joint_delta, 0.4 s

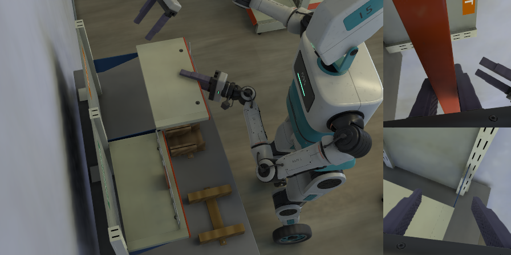R joints 78 49 -41 76 -106 81 -5, 673 -336 1168, 64 29 -71, 40 -92 0, 86. L joints 42 -2 -77 94 -45 -60 -15, 536 -186 1055, 91 -41 6, -7 -1 100, 25. Torso joints 392. Base. Camera 637 831 2341, -7 -52 -85, -99 10 2

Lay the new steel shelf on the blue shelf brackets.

R499502501503501500501500 L580485549322507639580487 B500500500
